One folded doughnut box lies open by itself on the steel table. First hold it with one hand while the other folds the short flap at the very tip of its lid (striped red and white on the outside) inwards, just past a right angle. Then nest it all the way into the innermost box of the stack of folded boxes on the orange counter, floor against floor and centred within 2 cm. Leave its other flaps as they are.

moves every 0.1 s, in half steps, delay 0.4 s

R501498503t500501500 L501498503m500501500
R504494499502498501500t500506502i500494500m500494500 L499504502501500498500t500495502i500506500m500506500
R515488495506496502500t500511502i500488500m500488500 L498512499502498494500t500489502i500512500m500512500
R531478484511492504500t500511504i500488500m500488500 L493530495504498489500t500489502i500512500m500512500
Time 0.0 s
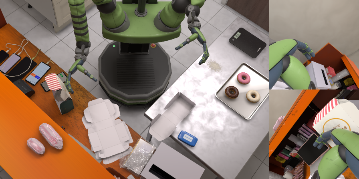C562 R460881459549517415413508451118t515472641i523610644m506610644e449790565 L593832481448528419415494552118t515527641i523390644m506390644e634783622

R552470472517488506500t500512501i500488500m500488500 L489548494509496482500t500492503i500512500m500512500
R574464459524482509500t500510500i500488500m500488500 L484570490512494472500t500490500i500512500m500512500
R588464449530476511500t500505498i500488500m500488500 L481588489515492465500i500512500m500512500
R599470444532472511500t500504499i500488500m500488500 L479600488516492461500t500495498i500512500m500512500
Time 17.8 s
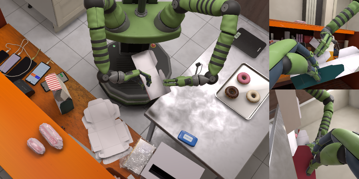C562 R543891467567569474571449549016t515526646i523556644m506558643e472803535 L574895478429564528566548558000t515464646i523451644m506452644e651816547

Ri501497501m500496501
Ri500495500m500495500
Ri500494500m500495500
Rt500499500i500494500m500495500
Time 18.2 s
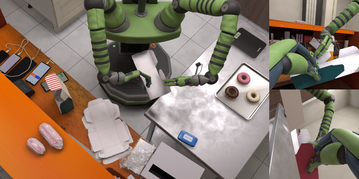C562 R544893467567569474571449549010t515530647i523554643m506557643e473803534 L574895478429564528566548558000t515464646i523451644m506452644e651816547

Ri500495500m500495500
Rm500495500
Rt500502500i499498499m500500499
Rt500507500i499496498m500499499
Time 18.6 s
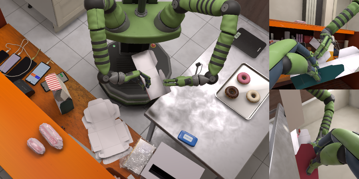C562 R544893467567570474571449549006t515528647i523548644m506551644e473803534 L574895478429564528566548558000t515464646i523451644m506452644e651816547

Rt500512499i498494496m500499498
Rt500512500i498493497m500497499
Rt501511499i498492496m500497499
hold
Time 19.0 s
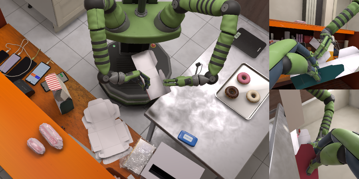C562 R544893467567569474571449549003t515528647i523545644m506547643e473803534 L574895478429564528566548558000t515464646i523451644m506452644e651816547

Ri498491496
hold
hold
Lt501494499i499504498m500503498
Lt500501500i500501500m500501500
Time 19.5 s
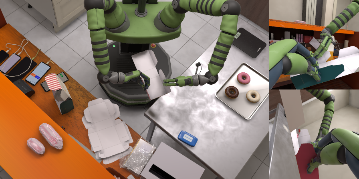C562 R544893467567569474571449549000t515531646i523544643m506546643e473803534 L574895478429564528566548558000t515464646i523451644m506452644e651816547

Li500499500m500499500
Lt500501501i500498500m500498500
Lt500501501i500497500m500497500
Lt500502501i500497500m500497500
Lt500509500i500493500m500492500
Lt500509500i500495500m500494499
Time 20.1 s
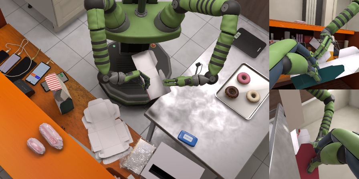C562 R544893467567569474571449549000t515531646i523544644m506546643e473803534 L574895478429564528566548558000t515466646i523450644m506451645e651816547

hold
Rt502511500i498493497m500496498 Lt500502500
L502492501t500505500i500495500m500495500
L504484499t500511500i500489500m500489500
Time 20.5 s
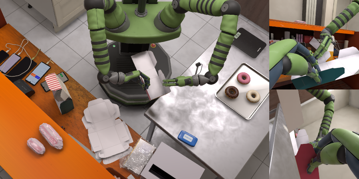C562 R544893467567569474571449549000t515531646i523544643m506546643e473803534 L574895478429564528566548558008t515469647i523446644m506447645e651816547

L512468496
R495498502 L524450492t500507499e505486517
R485498507503502499500 L544440490500494500500i500498500
R467500514507506498500 L570442493500488500500t500506499i500494500m500494500
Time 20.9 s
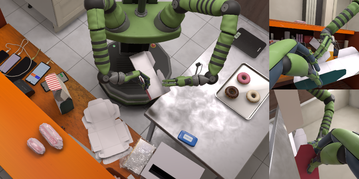C562 R544893467567570474571449549000t515531646i523543644m506547643e473803534 L574895478429564528566548558020t515476647i523442644m506442644e651816547

R444500525512512496500 L596452498500482500500
R420502535517518495500 L619460504500476500500
R395502545522522493500e453482532 L631470507500472500500
R376504551526526492500e446482538 L636474510500472500500
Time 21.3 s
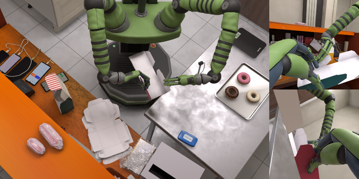C562 R543893467567570474571449549000t515531646i523543644m506547643e472803534 L577889476428564528566548558040t515486646i523432644m506432644e652814549

R366504554529528489500 L622478510500474500500
R361506557529528489500 L597482507500480500500
R358506558529528489500 L564488506500486500500
R358506558529528489500
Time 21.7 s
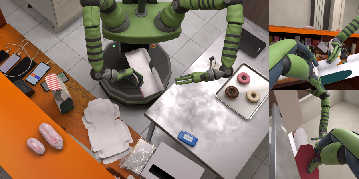C562 R532893471567570474574444539000t515531646i523543644m506547643e467801538 L594882476426564519558548565050t515491646i523426644m506426644e655809558

R358504558529528489500
R360506558529528489500 L504498501
R360506558529528491500
R360506560531530492500t503511499m499495497
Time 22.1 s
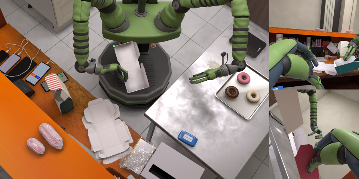C562 R511894479567570475575436518000t515531646i523543644m506547643e457798545 L611879476424564510550548572050t515491646i523426644m506426644e658807565

R360504560531530490500
R360504558531530490500
R360504558529528489500
R358506558529528491500e465512515
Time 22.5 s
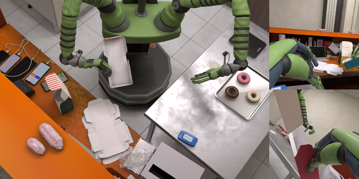C562 R489895488567570476572431496000t515531646i523543644m506547643e448798551 L613879476424564509549548573050t515491646i523426644m506426644e658806566

R358506558529528491500e466514511
R360506558529530491500e466518507
R360506558529530489500
R360506558529530489500
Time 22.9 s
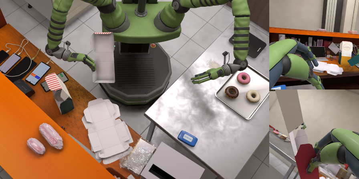C562 R466896497566571477566430472000t515531646i523544644m506546643e441798556 L613879476424564509549548573050t515491646i523426644m506426644e658806566

R360506558529530489500
R360504558529528489500
R361504557529528491500 L501498503
R362506555529528491500
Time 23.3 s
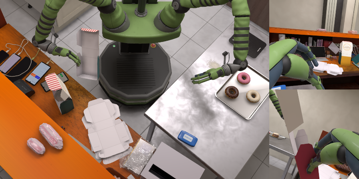C562 R444897505566571477556432452000t515531646i523544644m506546643e436800558 L613879476424564509549548573050t515491646i523426644m506426644e658807566

R366510541529530491500e449540507
R374516521531530490500e448544503
R386524491531530490500e454550492
R398532459531532490500e463556474
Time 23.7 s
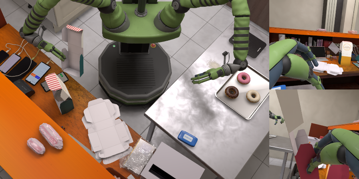C562 R422898514567571478543439433000t515531646i523544644m506546643e429805558 L613879476424564509549548573050t515491646i523426644m506426644e658807566

R410540432529532491500
R417544411529532491500
R428546404526528492500
R439542410524526494500
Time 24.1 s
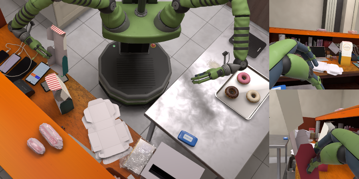C562 R401901518567571479528450418000t515531646i523544644m506546643e421812558 L613879476424564509549548573050t515491646i523426644m506426644e658806566

R452534426519522494500
R466524446514516496500
R480514465507510498500
hold
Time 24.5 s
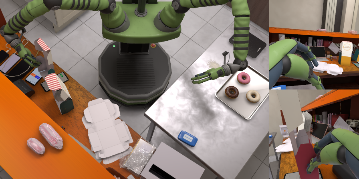C562 R387907506568571480512463408000t515531646i523544644m506546643e416822552 L613879476424564509549548573050t515491646i523426644m506426644e658807566

R498500493
R501498498500502500500
hold
hold
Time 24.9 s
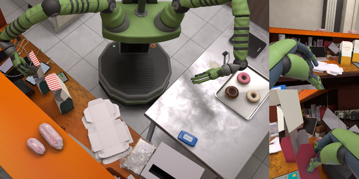C562 R381912496568571481502472404000t515531646i523544644m506546643e414829547 L613879476424564509549548573050t515491646i523426644m506426644e658806566

hold
hold
hold
hold
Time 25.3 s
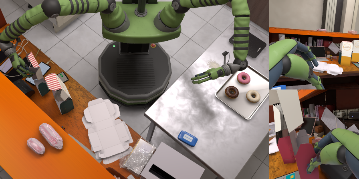C562 R380913495568571480500472404000t515531646i523544644m506546643e414829547 L613879476424564509549548573050t515491646i523426644m506426644e658806566

L503500503
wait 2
R506500494
R512502483501502498500
R522506461
R532508446501504496500
R539510431502506494500
R544512424502506494500t501511500
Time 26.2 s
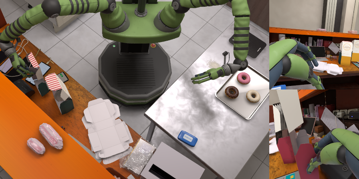C562 R380913494568571480500472404000t515531646i523544644m506546643e415829547 L613879476424564509549548573050t515491646i523426644m506426644e658807566

R545512421502508494500
R545512421502506494500
R544512424502506494500
R545510429501506496500
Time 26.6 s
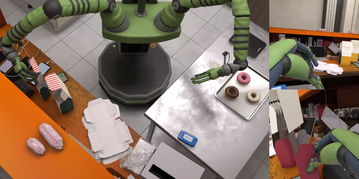C562 R384914487569570479498473404000t515531646i523544644m506546643e417829544 L613879476424564509549548573050t515491646i523426644m506426644e658807566

R543508439
R543504450
R540502465
R540502478
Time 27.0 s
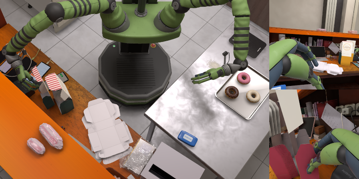C562 R392916474570568478494475403000t515531647i523544644m506546643e420831540 L613879476424564509549548573050t515491646i523426644m506426644e658807566

R536504494
R534504506
R528504510
R519502511499500502500
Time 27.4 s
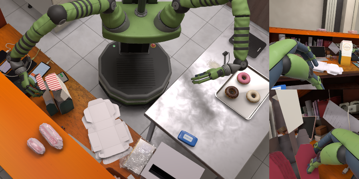C562 R398918465571567477492475403000t515531647i523544644m506546643e424830536 L613879476424564509549548573050t515491646i523426644m506426644e658806566

hold
hold
R503498503
hold
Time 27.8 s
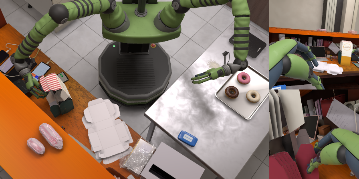C562 R404919465570567477492475404000t515531647i523544644m506546643e426828536 L613879476424564509549548573050t515491646i523426644m506426644e658806566

hold
hold
Rt502508499i498495497m500497498
Rt501503500i499498499m500499499
Rt500499500i500501500m500501500
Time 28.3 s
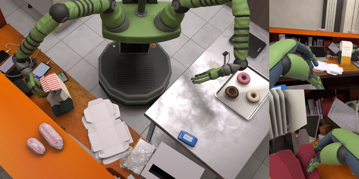C562 R405919466570568476492475404000t515531647i523544644m506546643e426827536 L613879476424564509549548573050t515491646i523426644m506426644e658806566

Ri500501500m500502500
Rt500498500i500502500m500502500
Rt500498501i500502500m500503500
Rt500494501i500507500m500507501
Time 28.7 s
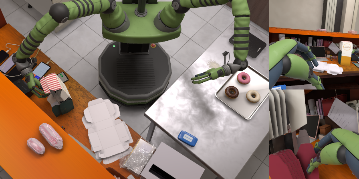C562 R405919466570568476492475404000t515530646i523544644m506546643e426827536 L613879476424564509549548573050t515491646i523426644m506426644e658806566

Rt500494500i500510500m500508501
Rt500497500
Rt500501499
R500498500t500499500i500505500m500504500
R496496499t500498500m500504500
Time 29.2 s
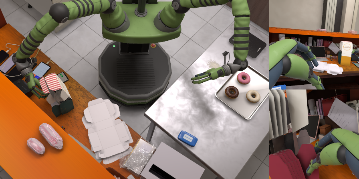C562 R405919466570568476492475404007t515527647i523548644m506551643e426827536 L613879476424564509549548573050t515491646i523426644m506426644e658806566

R489494496
R477492492
R466490488
R457488485
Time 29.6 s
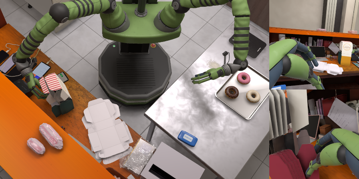C562 R405919466570568476492475404018t515524647i523557644m506557644e426827536 L613879476424564509549548573050t515491646i523426644m506426644e658806566

R455488484
R462488487
R474490491
R485494495
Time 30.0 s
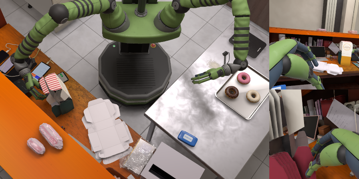C562 R402918464570568477492475404023t515522647i523560644m506560644e425829536 L613879476424564509549548573050t515491646i523426644m506426644e658806566

hold
hold
hold
hold
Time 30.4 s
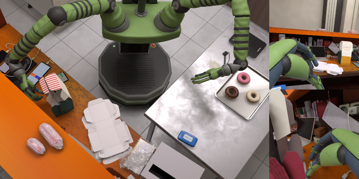C562 R396917462570568477492475404023t515522647i523560644m506560644e423833536 L613879476424564509549548573050t515491646i523426644m506426644e658806566

R502498494501496498500
R505496485502490494500
R511496468507480487500
R519496454509472482500
R524498445511466481500
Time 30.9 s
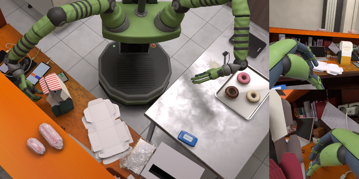C562 R395917461570568476492475404023t515522647i523560644m506560644e422833536 L613879476424564509549548573050t515491646i523426644m506426644e658806566

R533498444511466481500
R548498455510470483500
R562498469509478486500
R577496485506486489500 L501498503
